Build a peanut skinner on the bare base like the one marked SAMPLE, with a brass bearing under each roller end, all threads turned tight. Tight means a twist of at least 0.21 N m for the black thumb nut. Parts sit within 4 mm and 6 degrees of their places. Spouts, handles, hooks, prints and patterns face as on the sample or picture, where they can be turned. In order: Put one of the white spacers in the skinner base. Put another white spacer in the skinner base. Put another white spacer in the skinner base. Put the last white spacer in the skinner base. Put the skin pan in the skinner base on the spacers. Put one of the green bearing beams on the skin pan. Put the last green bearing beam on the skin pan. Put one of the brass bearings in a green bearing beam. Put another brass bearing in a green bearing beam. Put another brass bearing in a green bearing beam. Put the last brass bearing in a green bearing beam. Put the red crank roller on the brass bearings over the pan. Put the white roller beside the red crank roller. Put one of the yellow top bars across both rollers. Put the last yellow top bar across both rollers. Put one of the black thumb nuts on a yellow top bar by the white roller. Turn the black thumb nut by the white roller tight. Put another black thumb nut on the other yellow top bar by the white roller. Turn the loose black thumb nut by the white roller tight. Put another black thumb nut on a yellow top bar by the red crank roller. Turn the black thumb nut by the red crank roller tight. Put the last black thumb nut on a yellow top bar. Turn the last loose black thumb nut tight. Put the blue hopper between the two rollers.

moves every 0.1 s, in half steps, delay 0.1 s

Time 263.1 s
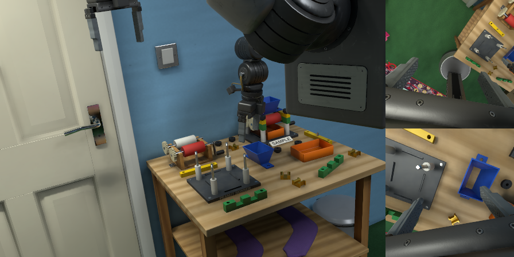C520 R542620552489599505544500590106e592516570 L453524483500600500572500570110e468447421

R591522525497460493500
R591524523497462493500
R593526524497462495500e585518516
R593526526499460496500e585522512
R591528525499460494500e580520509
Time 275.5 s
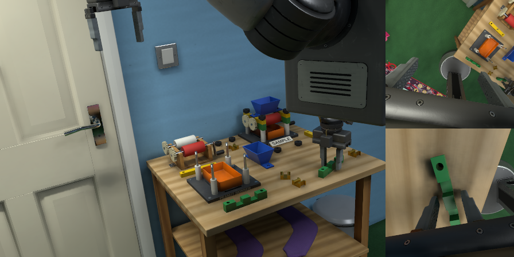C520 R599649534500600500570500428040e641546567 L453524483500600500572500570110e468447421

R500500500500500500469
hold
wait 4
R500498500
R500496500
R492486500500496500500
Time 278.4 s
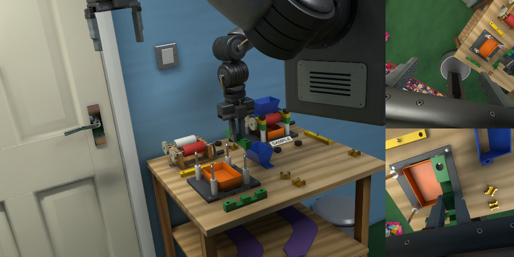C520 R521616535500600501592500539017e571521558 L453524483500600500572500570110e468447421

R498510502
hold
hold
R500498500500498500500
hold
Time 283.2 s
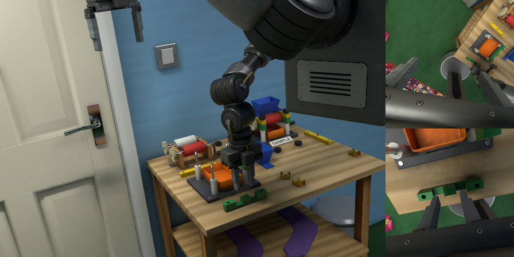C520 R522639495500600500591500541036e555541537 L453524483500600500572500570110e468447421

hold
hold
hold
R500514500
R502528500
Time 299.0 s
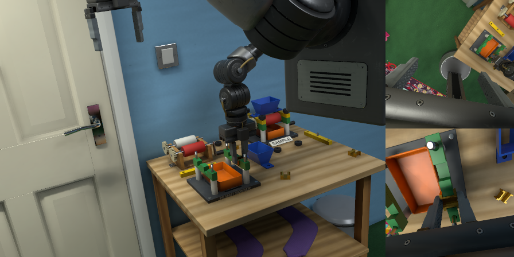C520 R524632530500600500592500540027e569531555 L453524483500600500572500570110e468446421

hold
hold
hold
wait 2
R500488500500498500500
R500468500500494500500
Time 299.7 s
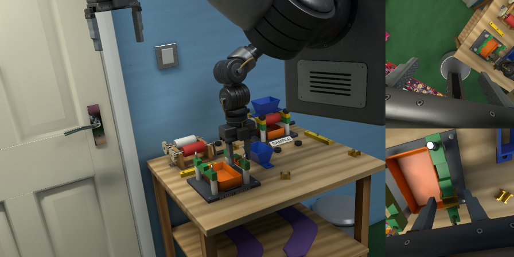C520 R524631530500600500591500540050e569531555 L453524483500600500572500570110e468447421

R504446499500486500500
R513430499500474500500
R531428498500466500500
R551440499500462500500
R570464498500460498500
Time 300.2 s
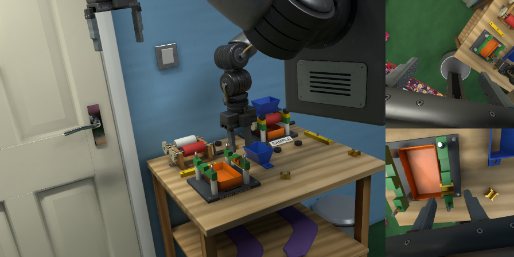C520 R529616529499600501580500559050e574520560 L453524483500600500572500570110e468447421

R578492496498460498500
R580516497498462500500
R577534496498462500500
R572546497500462500500e541524517
R566554496500462498500
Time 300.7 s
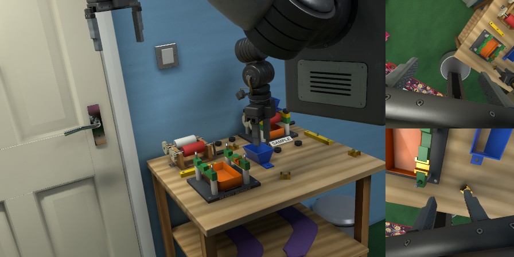C520 R546619529500600500559500581050e585521566 L453524483500600500572500570110e468447421

R560562496500462498500
R551568499500462500500
R539572498500464500500
R527570500500466500500
R515560499500474500500
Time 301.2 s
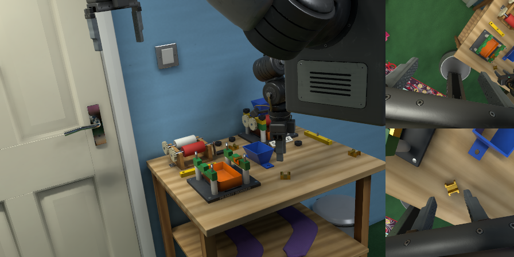C520 R559637528500600500528500596050e592532567 L453524483500600500572500570110e468447421

R506546501500484500500
R502528500
R500512500
hold
hold
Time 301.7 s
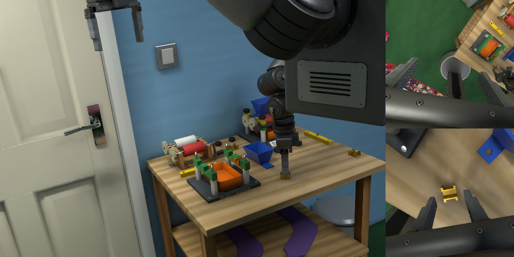C520 R560643529500600500521500598050e592537566 L453524483500600500572500570110e468447421

R500516500500504502500
R500530500500506502500
R500532498500506500500
R498522500
R500514498
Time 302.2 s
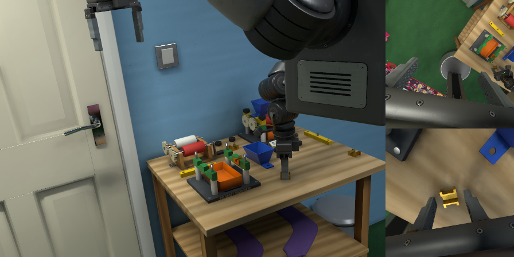C520 R560649528500600500524500597050e593541564 L453524483500600500572500570110e468447421

R500510500
hold
hold
hold
R500500500500500500469
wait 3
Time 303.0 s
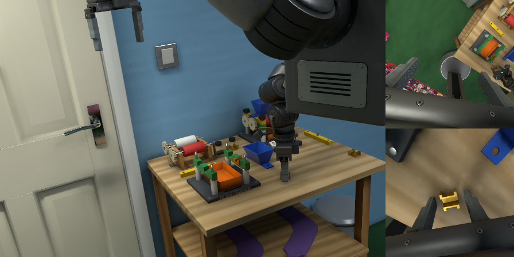C520 R560650528500600500524500597050e593542564 L453524483500600500572500570110e468447421

hold
hold
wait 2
R500498500
R500496500
R500484500500504500500
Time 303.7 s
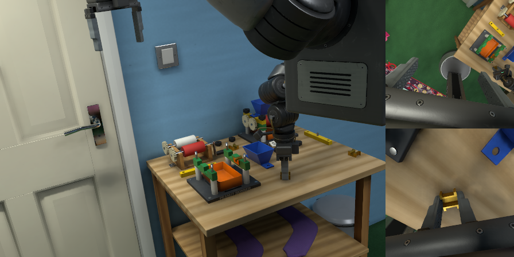C520 R560650528500600500524500597027e593542564 L453524483500600500572500570110e468447421

R498466500500512500500e500474510
R491446502500522500500e496462511
R482428506500532500500e491450512
R469422510500538500500
R454424515500540500500
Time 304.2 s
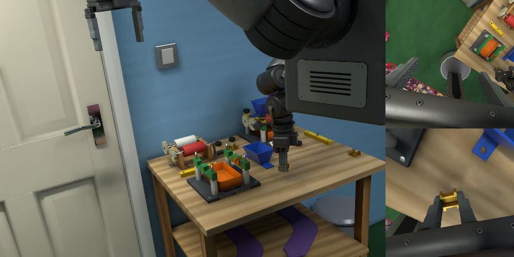C520 R557638529500600500540500592027e592533567 L453524483500600500572500570110e468446421

R441436518500542498500
R430448522500542498500
R424458523500542500500
R419468524500540500500
R415478525500540500500
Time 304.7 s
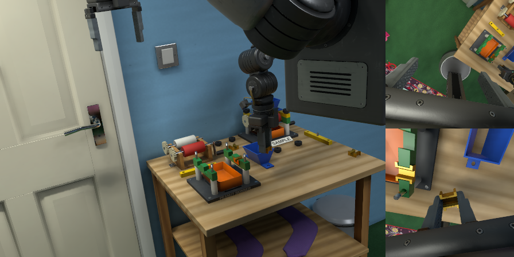C520 R542625534500600500570500572027e583525565 L453524483500600500572500570110e468446421

R415488527500540500500
R417496525502538500500
R426506523502534500500
R443512517502528500500
R467520511500520502500
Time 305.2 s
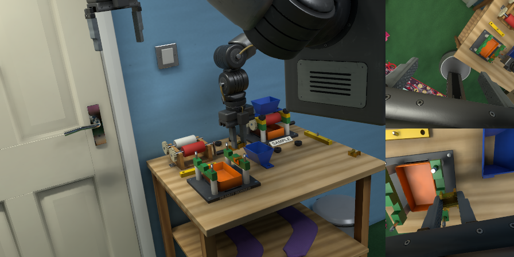C520 R522623540501600500589499546027e571526557 L453524483500600500572500570110e468446421

R487518505500510502500
hold
hold
hold
hold
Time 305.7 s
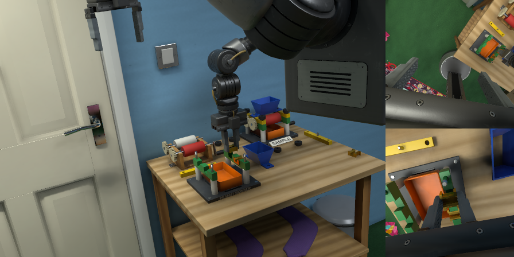C520 R519626541500600500592500540027e570528556 L453524483500600500572500570110e468446421

R500502500
R500506502500502498500
R502510500
R500512500
R500518500
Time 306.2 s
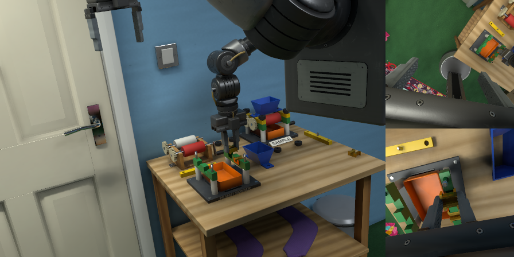C520 R519628541501600500592499539027e569529555 L453524483500600500572500570110e468446421

R500522500
R502522498
R500516500
R500508500
hold
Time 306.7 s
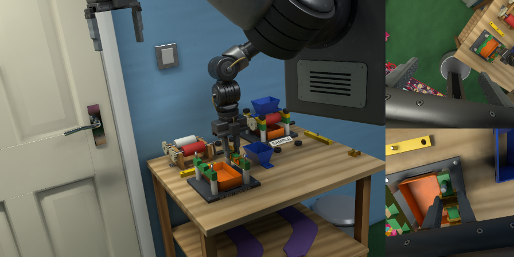C520 R519632541501600500592499539027e569532554 L453524483500600500572500570110e468446421

hold
hold
R500500500500500500523
hold
hold
hold
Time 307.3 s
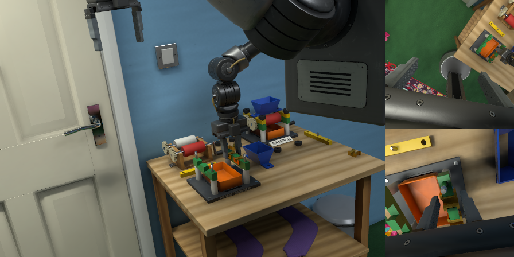C520 R519632541501600500592499539050e569532554 L453524483500600500572500570110e468446421

R500496498
R500478498e501480506
R506458501e505466513
R536452505
R572460509500498500500
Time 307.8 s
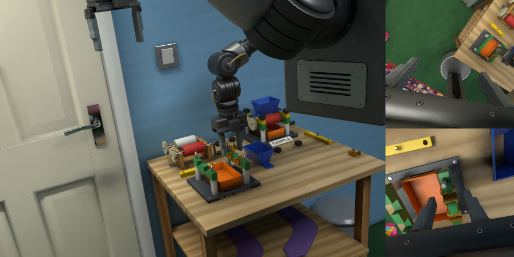C520 R523625541501600500592499540050e571527557 L453524483500600500572500570110e468446421

R601478513500494500500
R615494516500494500500
R621508517498494500500
R618512515498496500500
R616516514500494500500
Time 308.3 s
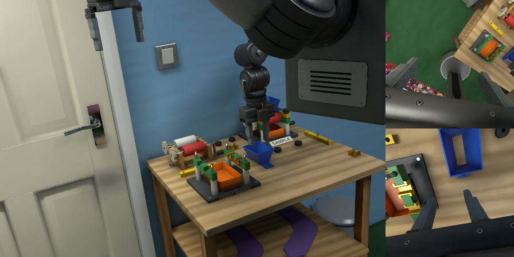C520 R550624545500600500590500544050e595525569 L453524483500600500572500570110e468446421

R616516514500494500500e601502525
R618518515e604502520
R618518515498496500500e607500515
R618522515500494500500
R618522515500494500500
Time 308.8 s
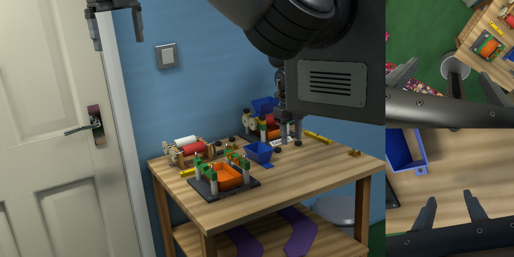C520 R579629549500600500588500548050e621526574 L453524483500600500572500570110e468446421

R616524514500494500500
R615524516
R616526514500496500500
R614526514500494500500
R614528514
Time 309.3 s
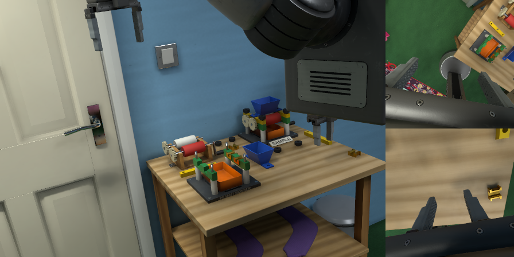C520 R604635553500600500586500551050e650527571 L453524483500600500572500570110e468446421

R610528513500496500500
R596528512500496500500
R576526510500496500500
R550524506
R530520504500498500500
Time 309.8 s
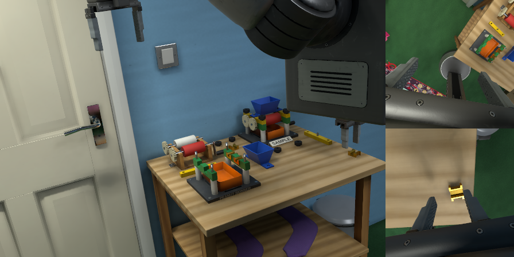C520 R626642556500600500584500554050e668526564 L454524483500600500572500570110e468446421

R514512503
Re495498503
hold
hold
hold
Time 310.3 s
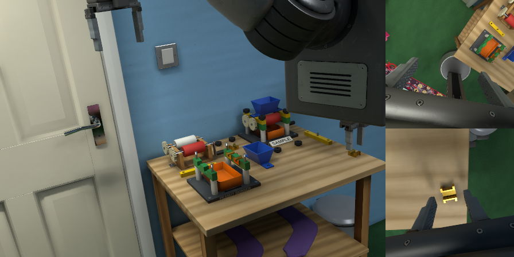C520 R628643556500600500584500555050e668526564 L453524483500600500572500570110e468447421

R498516498500502500500
R495530497500504500500
R495532497
R498524500
R500516500
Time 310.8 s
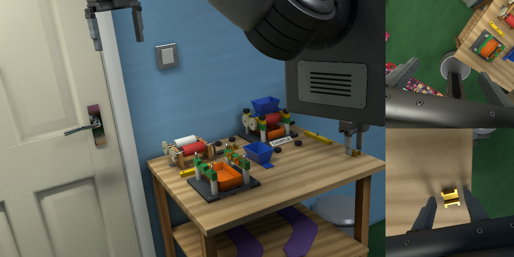C520 R627648556500600500585500553050e665529565 L453524483500600500572500570110e468447421

R500510500
hold
hold
R500500500
hold
hold
R500500500500500500469
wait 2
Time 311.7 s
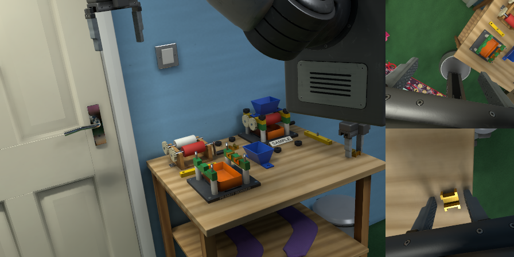C520 R627650556500600500585500553050e664530565 L453524483500600500572500570110e468447421

hold
hold
hold
R500498498
R500496498
R496484499
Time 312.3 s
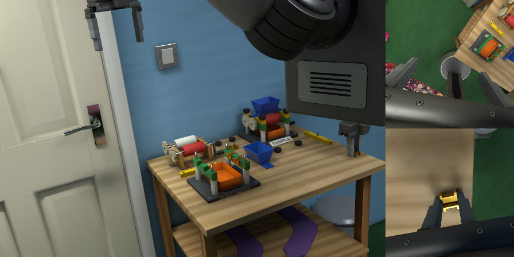C520 R627650556500600500585500553027e664530565 L453524483500600500572500570110e468447421

R488468498
R467450491500502500500
R438438483
R413438476500504500500
R398444470
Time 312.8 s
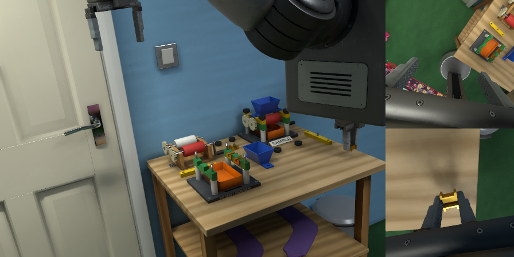C520 R616638553499600500586501552027e661527567 L454524483500600500572500570110e468447421

R390452469500504498500
R388456468
R386460468500504500500
R384464467500504500500
R382466467500504500500
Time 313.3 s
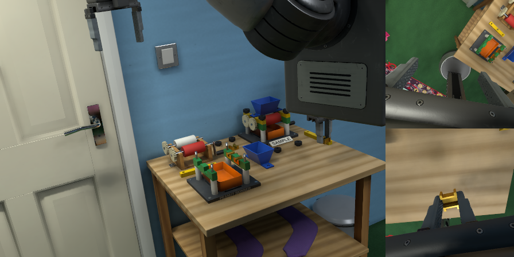C520 R589628545500600500587500549027e633527574 L453524483500600500572500570110e468447421

R382468467500504500500e363488502
R384472467
R382474467500504500500
R383476465
R383478465500504500500
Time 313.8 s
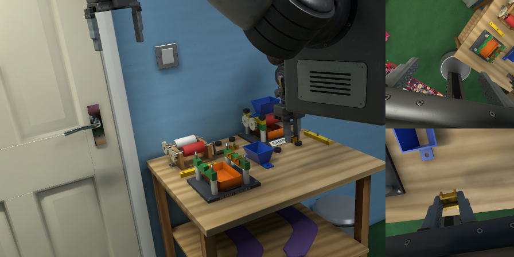C520 R560621536500600500589500546027e601525572 L453524483500600500572500570110e468446421

R383480465
R382482467500504500500e392486459
R382484467500504502500
R380486467500504502500
R382492467
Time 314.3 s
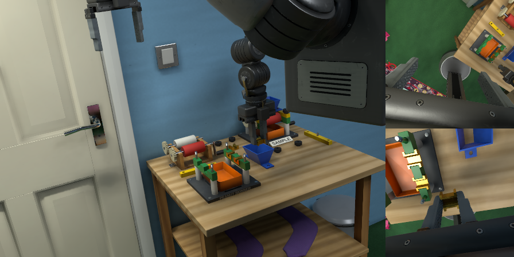C520 R534617529500600500590500544027e575523561 L453524483500600500572500570110e468447421

R380496467502504500500
R380502467
R385510465500504502500
R400522471
R425536478500502502500
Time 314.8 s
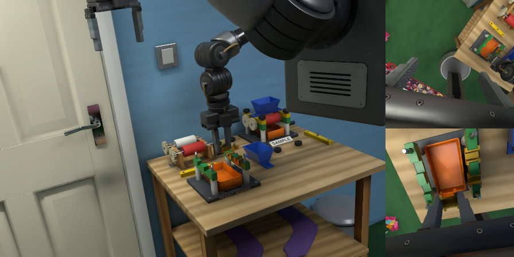C520 R505617520500600499591500541027e554525542 L453524483500600500572500570110e468447421

R453542488502502500500
R480540496
R496528501
R502514502
hold
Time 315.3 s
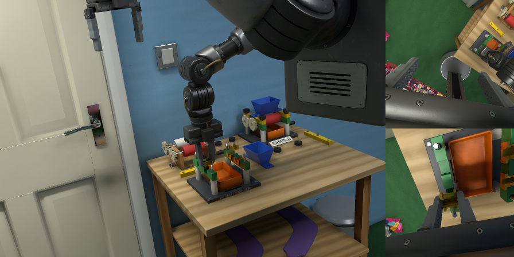C520 R497626518500600500592500540027e549530534 L453524483500600500572500570110e468447421

hold
hold
R502502502
R501504504
R501508504
R502512500
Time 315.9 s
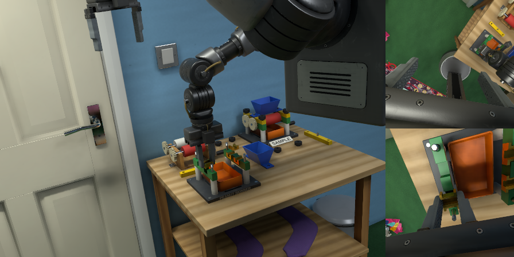C520 R497627518500600500592500540027e549531534 L453524483500600500572500570110e468447421

R500518498
R500522500
R500520500
R500516498
R500508500
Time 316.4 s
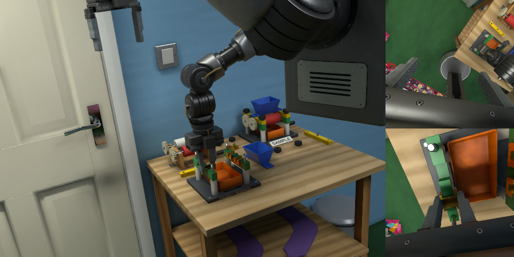C520 R497632518500600500592500540027e549534532 L453524483500600500572500570110e468447421

hold
hold
R500500500500500500513
hold
hold
hold
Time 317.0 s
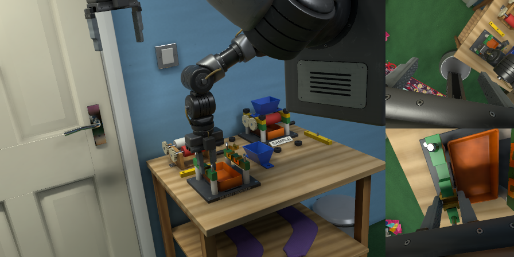C520 R497632518500600500592500540040e549534532 L453524483500600500572500570110e468447421

R500490498
R502472498
R500450500
R500434500
R500430500e502448519
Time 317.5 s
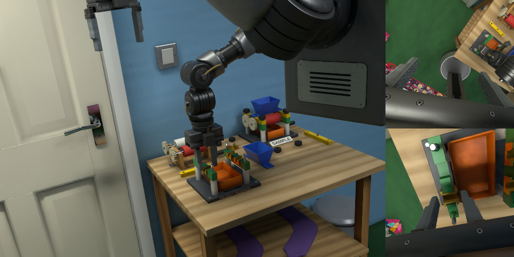C520 R497626518500600500592500540040e549529535 L453524483500600500572500570110e468447421

R502438500e499448514
R500458500e502460509
R500480500e501482504
R500494500e498494500
hold
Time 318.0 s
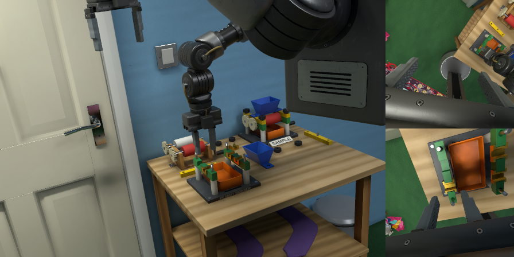C520 R497615518500600500592500540040e549521537 L453524483500600500572500570110e468447421

hold
B500500501
B500500511
B500500528
R498500498 L499500496 B500500546
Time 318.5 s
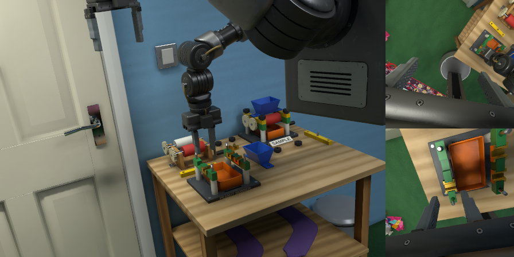C520 R494615516500600500590500543040e545521535 L452524479500600500569500572110e468446417

L496500491 B500500558
R495500493 B500500560
B500500553
B500500539
B500500520
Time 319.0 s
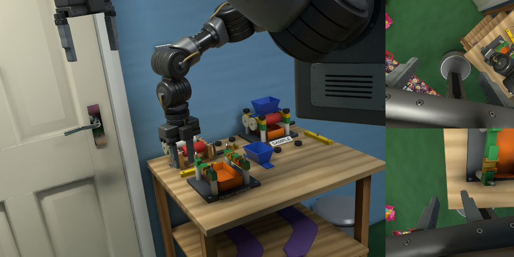C520 R478615495500600500581499559040e524521524 L443524451500600500555500584110e471446393

R505500507
R505500507 L502500511
L501500506
hold
R498498498
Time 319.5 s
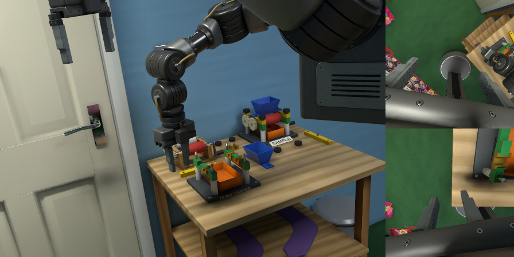C520 R478615494500600500580500561040e524521524 L443524450500600500553500585110e472446392

hold
hold
hold
hold
hold
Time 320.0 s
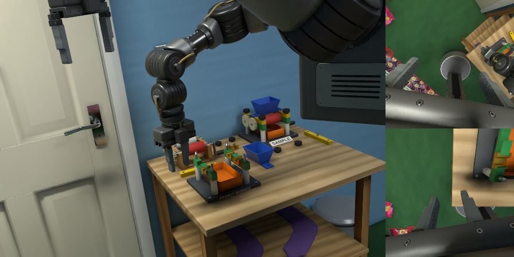C520 R477615494500600500580500561040e524521524 L443524449500600500553500585110e472446392

R507488514500494500510
R516478532500486500500
R530480563500474500500
R541494588500466500500
R549506606500462500500
